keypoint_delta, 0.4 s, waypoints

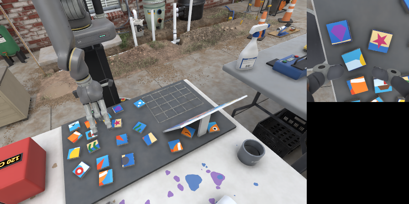R -286 520 504, 9 100 0, 28 -2 -96, 49, tips 0 -37 159, 30 125 157, 0 35 161, -30 125 157. Base. Camera 590, -6 69 73, 100 8 0

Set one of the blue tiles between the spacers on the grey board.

R513511507459503482515500502t500499501i500500499m500501500r500500499
